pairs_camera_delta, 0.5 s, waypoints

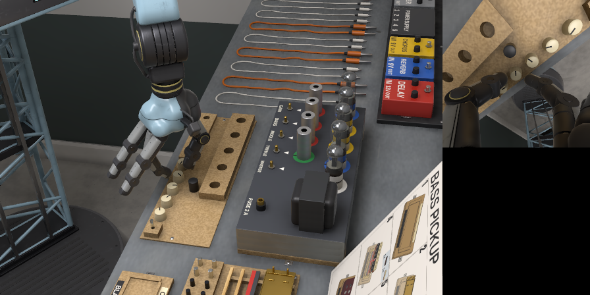R -91 34 1371, 6 81 59, -87 33 -37, 27, tips 0 -27 176, 30 124 157, 0 24 178, -30 125 157. Camera 867, -7 -80 -59

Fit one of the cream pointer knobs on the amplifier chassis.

position x=+2 y=+14 z=+10 rotation rx=-0.1 ry=+0.0 rz=-0.1 grip=-25 thumb thumb_x=+0 thumb_y=+9 thumb_z=+0 index index_x=+0 index_y=+0 index_z=+0 middle middle_x=+0 middle_y=-8 middle_z=+0 ring ring_x=+0 ring_y=+0 ring_z=+0
